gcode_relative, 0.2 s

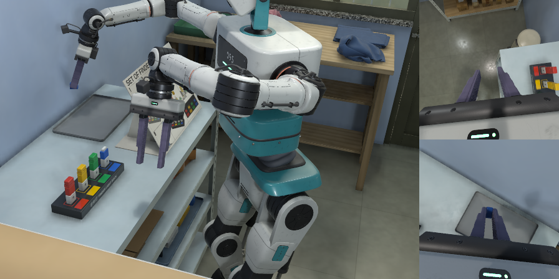R 525 -540 174, 32 -10 -94, -28 -96 1, 16. L 427 167 250, 21 27 -94, 79 -62 0, 46. Base. Camera 708 1246 962, -33 -80 -50, -93 35 4

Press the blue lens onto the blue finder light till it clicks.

T1 G91 G1 X11.1 Y43.7 Z0.2 A0.2 B-0.1 C11.5 S7.7
